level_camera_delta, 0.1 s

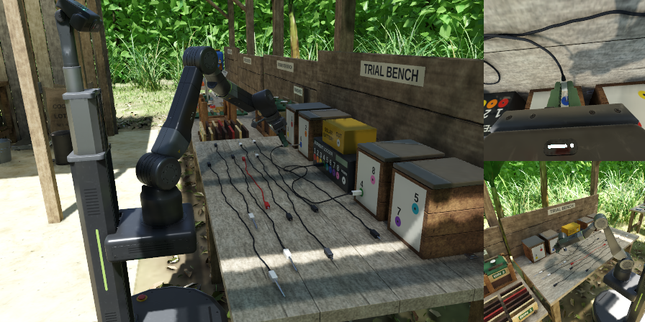R 180 453 1671, 42 91 8, -17 0 98, 12. Base. Camera 512, -1 30 95, 100 3 0

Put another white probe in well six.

R503500501500500500489 B500500500
